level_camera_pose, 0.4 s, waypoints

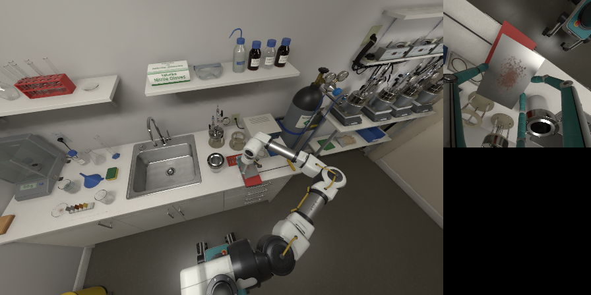R 152 896 505, -2 98 17, -96 4 -29, 87, tips 0 -78 198, 25 27 199, -21 28 198. Base. Head -14 53. Camera 1041, 0 80 60, 100 0 0
R538724376498598517404504471087t500500500i500500500m500500500 B500500500 E500500

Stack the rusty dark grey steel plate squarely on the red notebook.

R545739379500600505403501477072t501549499i492466493m498464495
